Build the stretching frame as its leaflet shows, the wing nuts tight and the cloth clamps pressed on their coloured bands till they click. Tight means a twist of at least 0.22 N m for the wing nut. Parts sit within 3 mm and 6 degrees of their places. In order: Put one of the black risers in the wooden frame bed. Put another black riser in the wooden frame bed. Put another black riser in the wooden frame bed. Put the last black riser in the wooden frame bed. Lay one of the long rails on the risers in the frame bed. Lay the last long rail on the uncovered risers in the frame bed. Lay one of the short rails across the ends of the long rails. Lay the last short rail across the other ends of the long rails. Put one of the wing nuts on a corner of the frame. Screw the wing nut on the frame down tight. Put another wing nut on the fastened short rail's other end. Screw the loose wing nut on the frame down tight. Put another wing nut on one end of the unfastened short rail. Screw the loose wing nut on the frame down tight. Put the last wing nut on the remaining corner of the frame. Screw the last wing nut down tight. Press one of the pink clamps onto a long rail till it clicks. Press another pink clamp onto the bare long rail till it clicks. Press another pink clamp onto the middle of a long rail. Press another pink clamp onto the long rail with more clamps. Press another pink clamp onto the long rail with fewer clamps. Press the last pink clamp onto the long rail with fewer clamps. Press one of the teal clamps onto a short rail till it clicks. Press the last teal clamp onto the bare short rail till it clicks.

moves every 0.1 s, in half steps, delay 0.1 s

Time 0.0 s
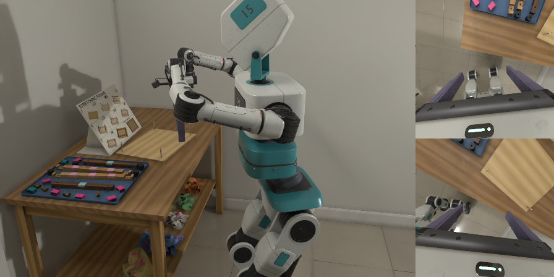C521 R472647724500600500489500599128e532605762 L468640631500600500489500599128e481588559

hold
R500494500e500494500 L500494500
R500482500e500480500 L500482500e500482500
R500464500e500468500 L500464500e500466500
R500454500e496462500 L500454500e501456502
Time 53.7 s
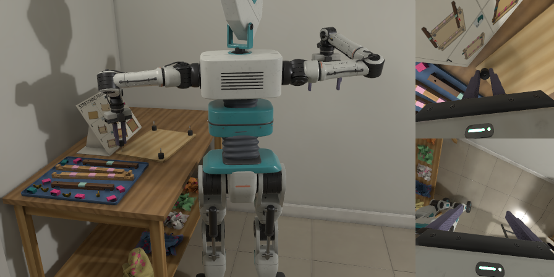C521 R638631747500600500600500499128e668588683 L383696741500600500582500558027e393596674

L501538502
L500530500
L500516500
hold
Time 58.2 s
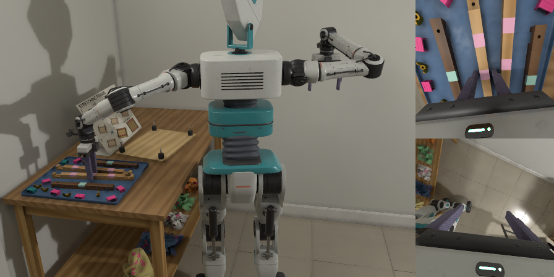C521 R638631747500600500600500499128e668589683 L362705673500600500513500599042e413603631

L500500500500500500460
L500500500500500500462
hold
hold
L500488500
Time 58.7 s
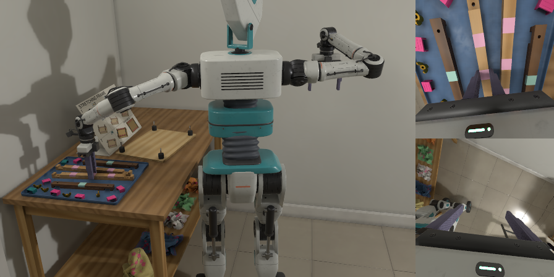C521 R638631747500600500600500499128e668589683 L362705673500600500513500599026e413603631

L500468500
L503442505500502500500e512478485
L510418512500506500500e512472485
Re500500500 L519406526500512500500
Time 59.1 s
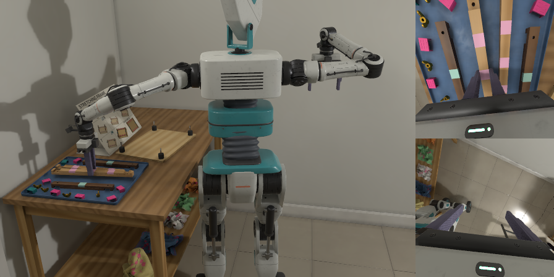C521 R638631747500600500600500499128e668588683 L363696674500600500514500599026e416598628

L526406538500520500500
L532406546500524500500
L534404549499526498500
L535406547501524497500
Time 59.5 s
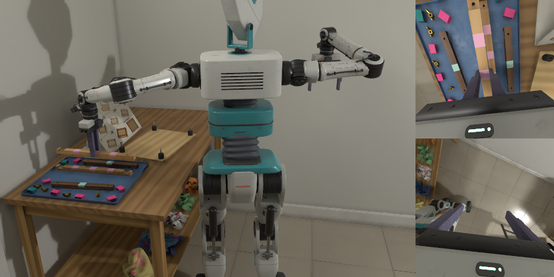C521 R638631747500600500600500499128e668589683 L369675683499600500529500596026e417589627

L536406546501524497500
L538404545500526500500e495478508
L538404545500526500500e492484510
L537406543500524500500e486482519
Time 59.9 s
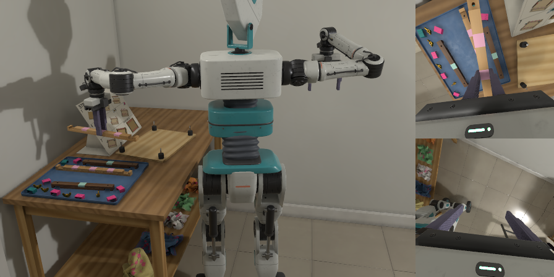C521 R638631747500600500600500499128e668589683 L377654692499600500547501588026e416584628

L537406543501524497500e484480520
L542418547501528497500e478486526
L551440553500532500500
L557472559500536500500
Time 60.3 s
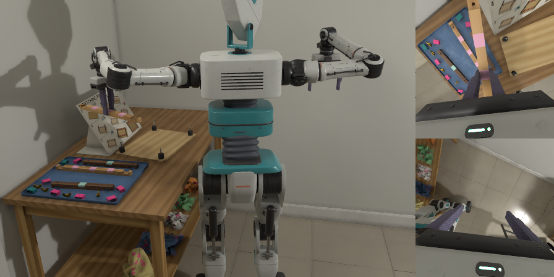C521 R638631747500600500600500499128e668588683 L386635702499600500564500577026e411580634

L559502559499536498500
L563524557501536497500
L564542556502538499500
L565552553502538499500
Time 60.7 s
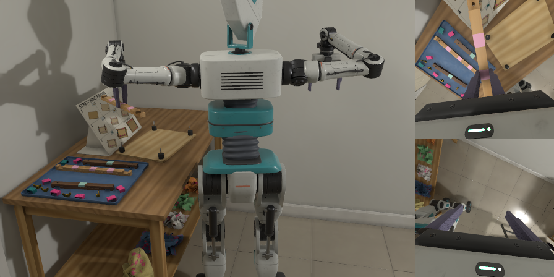C521 R638631747500600500600500499128e668588683 L399637715500600500582500557026e405581642

L567554552502538499500
L568554551500538500500e468516554
L572554549500538500500
L572554549502538499500
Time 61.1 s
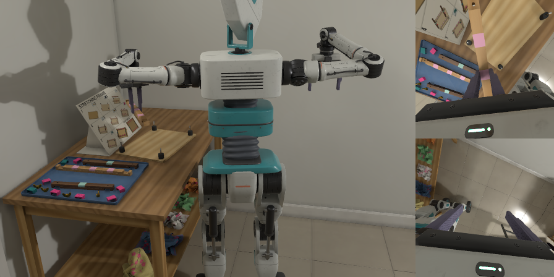C521 R638631747500600500600500499128e668589683 L414649726499600500595501530026e398584655

L573554544502538499500
L575554543502538499500
L576552541500538500500
L575552540499538498500
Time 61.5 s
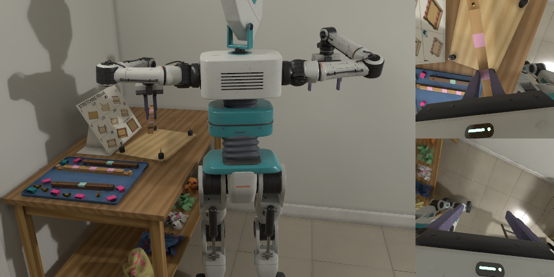C521 R638631747500600500600500499128e668589683 L430661736499600500600501502026e393588674

L577554539501538497500
L578552536502536499500
L574548531500534500500
L564540526500528500500
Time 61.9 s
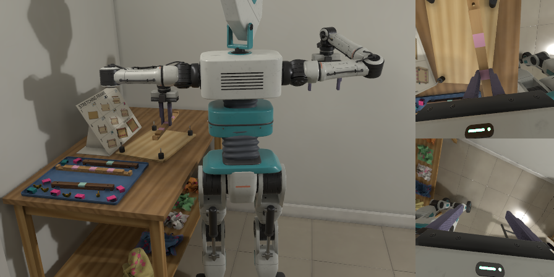C521 R638631747500600500600500499128e668589683 L447673744500600500596500474026e393598696

L548530519502522499500
L531518511502514499500
hold
hold
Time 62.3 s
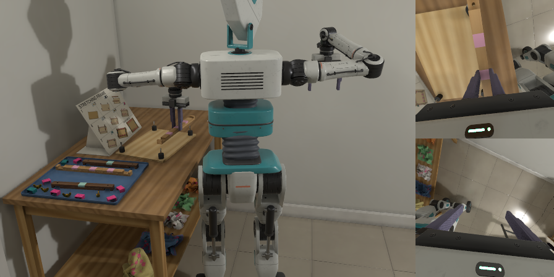C521 R638631747500600500600500499128e668589683 L456679748500600500592500460026e395603704

L500500500
L500500500
hold
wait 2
L494506516
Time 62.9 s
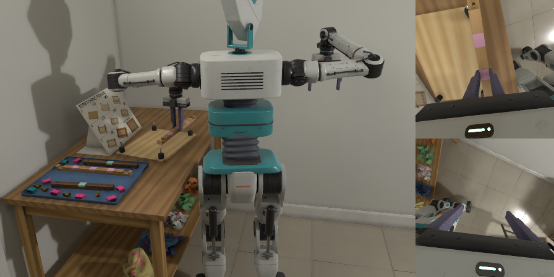C521 R638631747500600500600500499128e668589683 L456679748500600500592500460026e395603704

L486516530500502500500e502498511
L485526536
L485532533
L491536520
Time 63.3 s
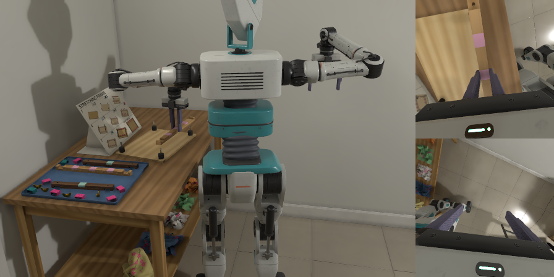C521 R638631747500600500600500499128e668589683 L453683754500600500591500459026e396604707

L495532508
L500526500
L502520499
L500512500
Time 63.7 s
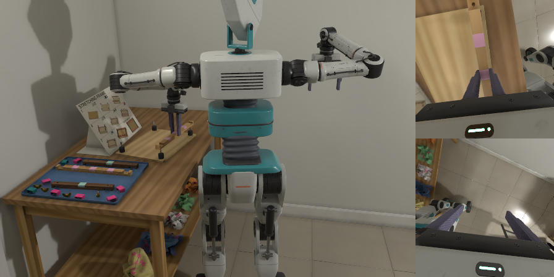C521 R638631747500600500600500499128e668589683 L452690755500600500591500459026e397606708

hold
hold
hold
L500512500
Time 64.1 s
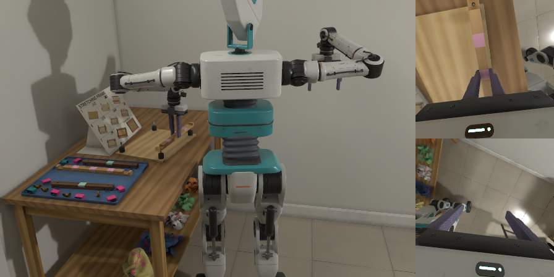C521 R638631747500600500600500499128e668589683 L452691755500600500591500459026e397606708

L500524500
L500526500
L500522500
L500514500
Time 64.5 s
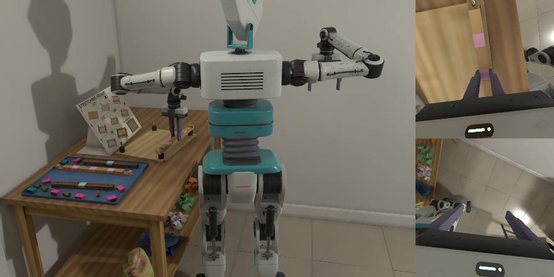C521 R638631747500600500600500499128e668589683 L452696756500600500591500460026e398608708

hold
hold
L500500500500500500516
hold
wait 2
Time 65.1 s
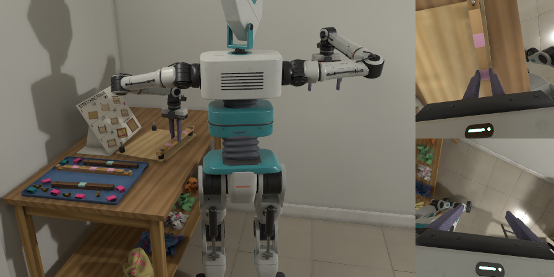C521 R638631747500600500600500499128e668589683 L452697756500600500591500460036e398608708

hold
hold
L500490500
L500470500
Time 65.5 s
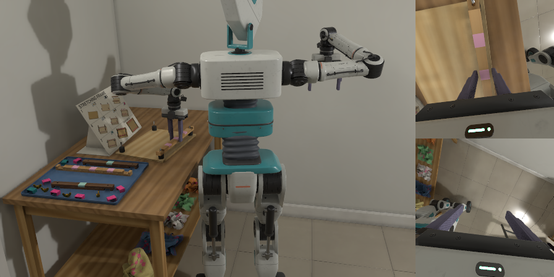C521 R638631747500600500600500499128e668589683 L452696755500600500591500460042e398608708

L494450494500496500500
L479442485500490500500
L461452473500480500500
L444478460500470500500
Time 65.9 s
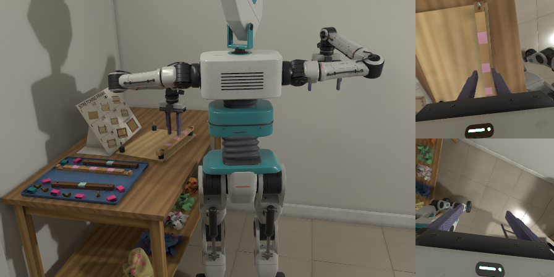C521 R638631747500600500600500499128e668589683 L448685752500600500594500467042e395602701

L437496453500464500500
L434500452498464501500
L432500453498464501500
L434500452500464500500
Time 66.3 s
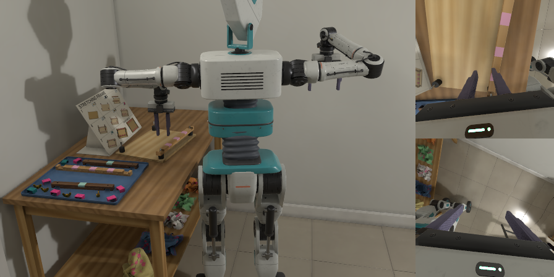C521 R638631747500600500600500499128e668589683 L433684742499600500600501494042e392593684

L434500452500464500500
L432500453500464500500
L432500453500462500500
L431500451500462500500e517470437
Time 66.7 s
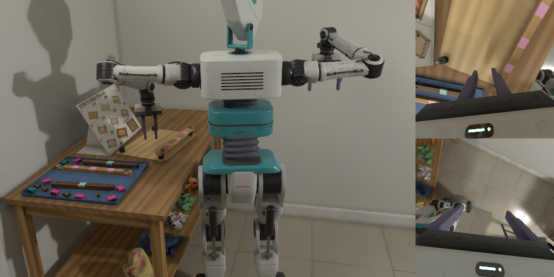C521 R638631747500600500600500499128e668589683 L419684732500600501598500522042e394583669

L433500450500464500500
L432500453500464500500
L434500452498464501500
L432500453500464500500
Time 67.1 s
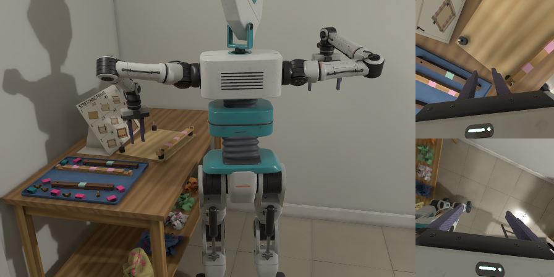C521 R638631747500600500600500499128e668588683 L404684721500600500588500548042e398577657

L432506453500464500500
L434512452500464500500
L434514452498464501500e511498476
L431516451498464501500
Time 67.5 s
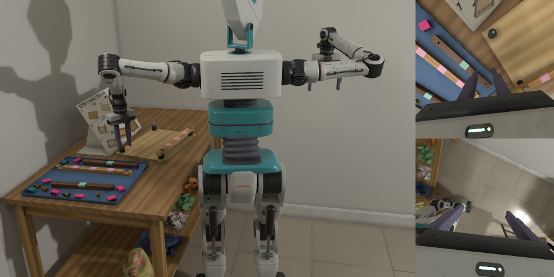C521 R638631747500600500600500499128e668588683 L389687711500600500572500570042e402575651

L432518453500464500500
L432520453500464500500
L432520453501464502500
L434518452499464503500
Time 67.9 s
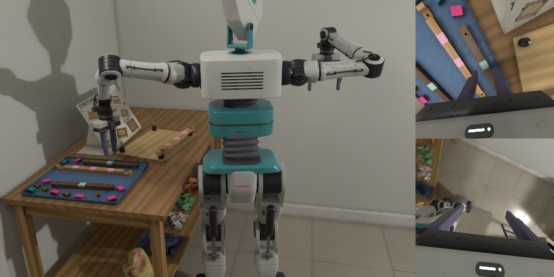C521 R638631747500600500600500499128e668588683 L374691700500600501550499587042e402576649

L437518453498466501500
L440518458500468500500
L450522466500472500500
L465526475500480500500
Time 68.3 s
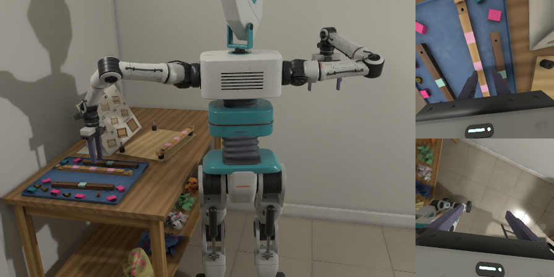C521 R638631747500600500600500499128e668588683 L362695691500600500527500596042e401579650

L480524487499490503500
L491512494
hold
L499498498500500500500
